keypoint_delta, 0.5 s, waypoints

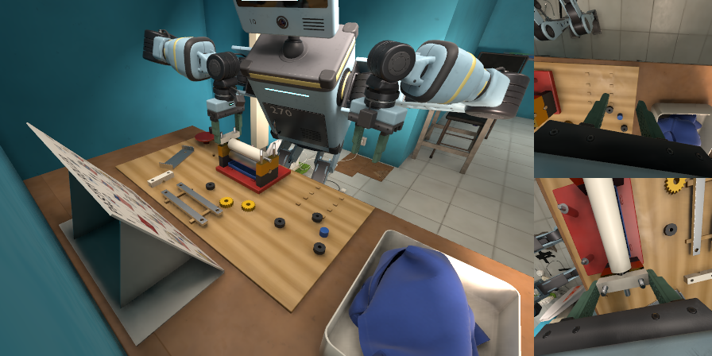R -119 341 759, 0 100 -1, -66 0 -75, 79. L 250 288 553, 1 100 0, 62 0 -78, 48. Base. Camera 470, 1 55 83, 100 -2 0

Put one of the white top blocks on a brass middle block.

R500510500496501495504501505 L500500500 B500500500
